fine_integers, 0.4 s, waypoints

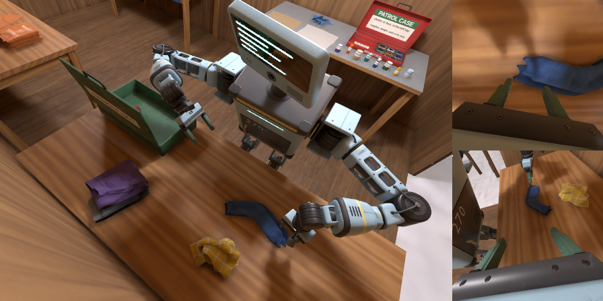R 326 -179 249, -1 77 -64, 100 -1 -3, 91. L 393 316 79, -1 0 -100, -29 -96 0, 63. Base. Camera 785 160 941, -53 -26 -81, -57 81 11
32559,-17937,24864,-17142,-16719,-7721,9116,39337,31617,7877,-31063,4629,146,6253,0,0,0

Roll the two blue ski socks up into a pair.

32552,-17948,24883,-17141,-16720,-7720,9191,40070,32058,2079,-31867,4784,269,7108,-15,-12,0
